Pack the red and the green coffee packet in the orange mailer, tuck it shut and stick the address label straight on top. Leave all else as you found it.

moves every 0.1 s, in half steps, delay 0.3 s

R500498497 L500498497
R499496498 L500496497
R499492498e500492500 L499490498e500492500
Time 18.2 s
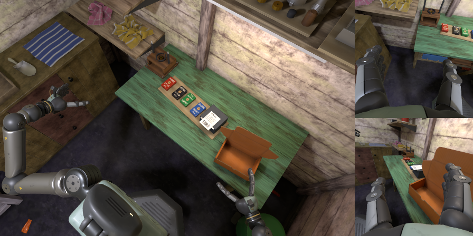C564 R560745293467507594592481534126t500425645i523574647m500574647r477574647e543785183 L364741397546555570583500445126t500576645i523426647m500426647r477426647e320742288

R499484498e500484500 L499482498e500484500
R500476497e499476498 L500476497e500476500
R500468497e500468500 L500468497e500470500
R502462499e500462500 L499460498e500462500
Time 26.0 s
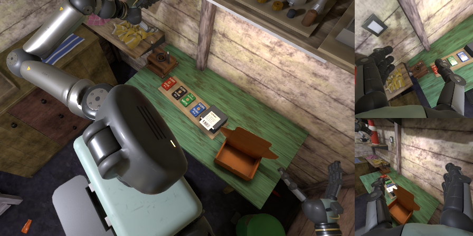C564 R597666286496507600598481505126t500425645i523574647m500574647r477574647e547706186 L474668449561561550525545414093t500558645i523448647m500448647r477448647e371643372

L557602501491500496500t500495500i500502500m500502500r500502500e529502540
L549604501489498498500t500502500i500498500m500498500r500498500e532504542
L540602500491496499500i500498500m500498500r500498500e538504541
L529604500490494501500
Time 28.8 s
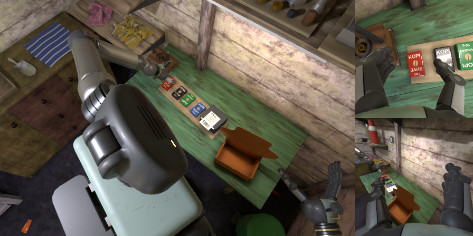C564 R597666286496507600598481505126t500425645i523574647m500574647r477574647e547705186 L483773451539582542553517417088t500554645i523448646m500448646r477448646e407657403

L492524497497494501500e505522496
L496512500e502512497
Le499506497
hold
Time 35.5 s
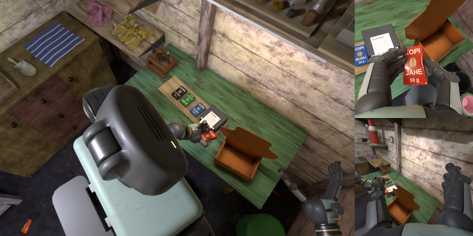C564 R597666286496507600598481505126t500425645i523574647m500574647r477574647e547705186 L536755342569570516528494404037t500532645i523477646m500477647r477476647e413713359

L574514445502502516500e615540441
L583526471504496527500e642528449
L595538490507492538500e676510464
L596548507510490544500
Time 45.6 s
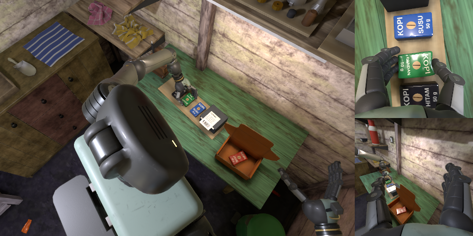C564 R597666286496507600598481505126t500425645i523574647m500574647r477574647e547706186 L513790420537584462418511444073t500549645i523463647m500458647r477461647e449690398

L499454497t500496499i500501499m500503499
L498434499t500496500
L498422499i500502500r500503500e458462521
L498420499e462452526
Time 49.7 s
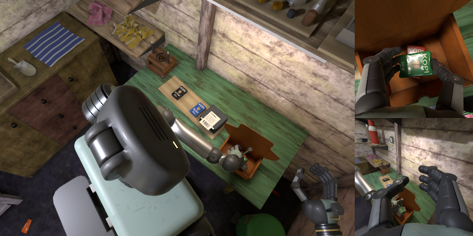C564 R597666285496507600598481505024t500479644i523521647m500521647r477521647e547706186 L579786329543583535549511413065t500546645i523466647m500463646r477463647e479715353

hold
hold
R493496500 L498498503
L497498505
hold
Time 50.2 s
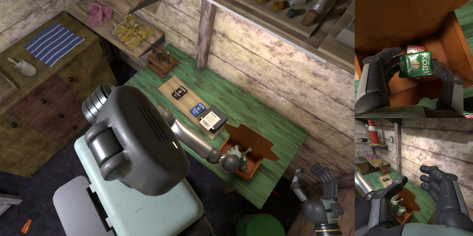C564 R597666286496507600598481505027t500477645i523522647m500522647r477522647e547706186 L579786328543583535549511413065t500546645i523466647m500463646r477463647e479715353

hold
hold
L498502499t500501500i500497500m500498500r500499500
L498504499t500507500i500488501m500490501r500490501
L497504501t500514500i500477500m500481500r500480500
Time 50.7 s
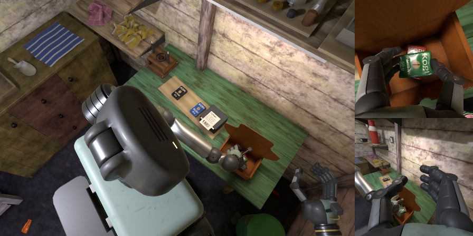C564 R596665286496507600598481505027t500477645i523522647m500522647r477522647e547706186 L579786329543583535549511413065t500546645i523466647m500463646r477463647e479715353

Lt500515500i500477500m500480500r500479500
L497500501t500512500i500483499m500484500r500485499
L497498501
L496494500
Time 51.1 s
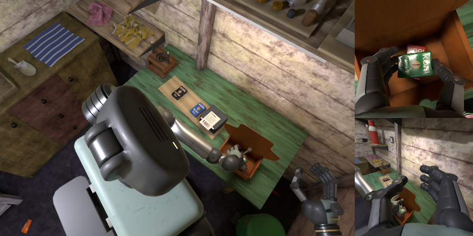C564 R596665285496507600598481505027t500477645i523522647m500522647r477522647e547706186 L579787329543583535549511413085t500554645i523452648m500451647r477450648e479715353

L495488497
L493478496t500501500
L493466493
L491454492
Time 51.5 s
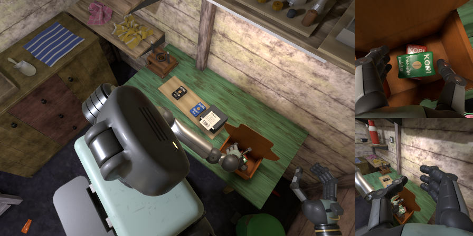C564 R596665286496507600598481505027t500477645i523522647m500522647r477522647e547706186 L579786329543584535549511413105t500562645i523440647m500439647r477440647e479715353

L490444489
L489434488
L489430488
L489446491
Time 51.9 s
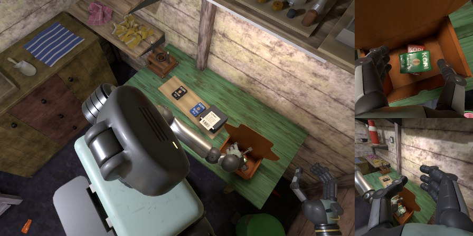C564 R596665286496507600598481505027t500477645i523522647m500522647r477522647e547706186 L577778327543583535548511413106t500563645i523440647m500439647r477440647e478714356

L493466496
L496484500
L497492501
hold
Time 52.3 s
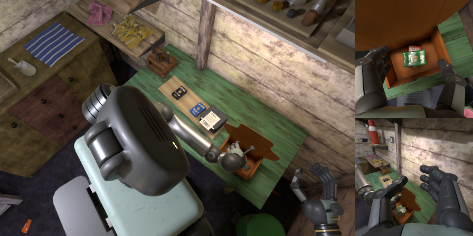C564 R596665286496507600598481505027t500477645i523522647m500522647r477522647e547706186 L576766325543583535548511413106t500563645i523440647m500439647r477440647e479713359

hold
hold
R501510506497498498500e505486484 L485492509501506498500t500496500i500503500m500502500r500503500
R507526512493496496500e510474470 L468482520503516495500t500492500i500507500m500505500r500507500
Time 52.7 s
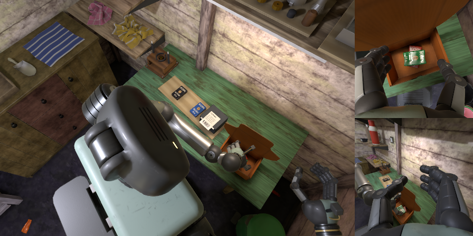C564 R596665286496507600598481505027t500477645i523522647m500522647r477522647e547706186 L575764325543583535549511413106t500563645i523440647m500439647r477440647e479713359

R513552520489492495500e520472477 L445468541505530492500t500489500i500510500m500509500r500510500
R519572529484490492500 L427456558509544489500t500490500i500511500m500510500r500511500
R524584537480488490500 L418450568511550486500t500492500i500511500m500510500r500511500e382456609
R526592538479488489500 L422450573510552485500i500512500m500510500r500512500e367444600
R529596536479488489500 L441456584510554485500t500495500i500512500m500511500r500512500
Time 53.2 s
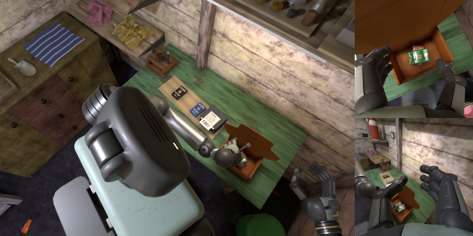C564 R599674289492513599597478511027t500477645i523522647m500522647r477522647e551700182 L567759331552580530534512407093t500556645i523447647m500445647r477447647e465709375

R529596533478488490500 L461466594513554484500t500494500i500512500m500511500r500512500
R530596534478488490500 L480478604511552486500t500492500i500512500m500511500r500512500e418404568
R528596537479486489500e558468535 L497486605510548488500t500491500i500512500m500511500r500512500e450408556
R528594537479488489500e556472543 L503492580507534490500t500491500i500512500m500512500r500512500
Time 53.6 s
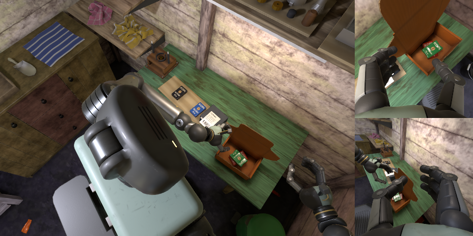C564 R606695297484529594593473524027t500477645i523522647m500522647r477522647e562695186 L553749348569571512497519402075t500550645i523460647m500457647r477461647e437694394

R530596534478488490500e550482559 L504494550503520492500t500490500i500505500m500512500r500505500
R525596535478488490500 L501496524502510497500t500489500i500505500m500506500r500505500
R525592535479488489500e547480571 L499496509501504498500t500488500i500504500m500506500r500504500
R525590535479488489500e544478576 L499498502500502500500t500488500m500504500
